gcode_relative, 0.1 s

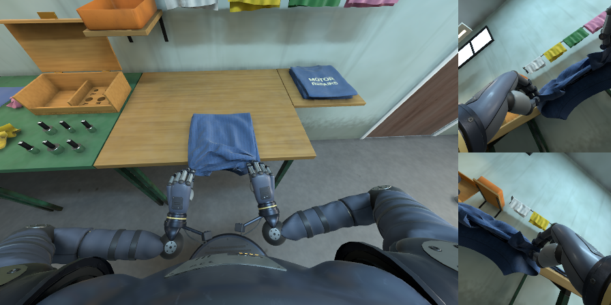R 404 -95 820, 91 15 -38, 37 6 93, 0, tips 16 43 122, 21 58 126, 4 58 125, -12 52 122, -27 54 110. L 386 117 818, 92 -13 -38, -38 6 -92, 0, tips 15 -45 121, 21 -58 125, 4 -56 124, -12 -53 122, -28 -55 109. Base. Head -3 54. Camera 123 -4 1317, 58 -3 -81, -5 -100 0

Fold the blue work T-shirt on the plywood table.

T1 G91 G1 X0.0 Y-0.8 Z-1.5 A-0.1 B-0.9 C0.0 S0.0
T1 M100 (thumb) 0.0 -1.0 1.1
T1 M100 (index) 0.2 1.0 1.0
T1 M100 (middle) 0.6 1.2 1.4
T2 G91 G1 X0.9 Y0.0 Z-2.4 A0.0 B-0.6 C0.0 S0.0
T2 M100 (thumb) -0.1 0.5 1.1
